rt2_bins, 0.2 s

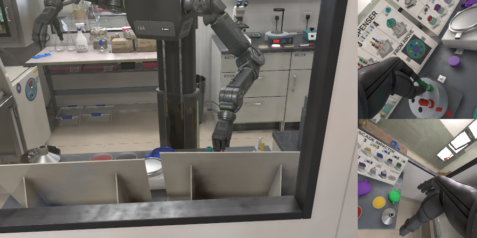R 531 -203 464, 0 0 -100, 100 0 0, 81, tips 13 -10 103, 18 89 104, 3 90 105, -11 90 102, -24 88 86. L 457 395 87, 0 -1 -100, -100 1 0, 1, tips 15 -29 105, 14 -48 106, 6 -38 53, -9 -36 47, -18 -35 43. Base. Camera 1489 696 718, -83 -36 -42, -39 92 -3

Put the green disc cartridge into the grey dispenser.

0 128 128 128 128 128 128 0 128 128 128 128 128 128 128 128 128 128 128 128 128 128 128 128 129 125 128 128 128 255 128 128 128 128 128 128 128 128 128 128 128 128 128 128 128 128 128 128
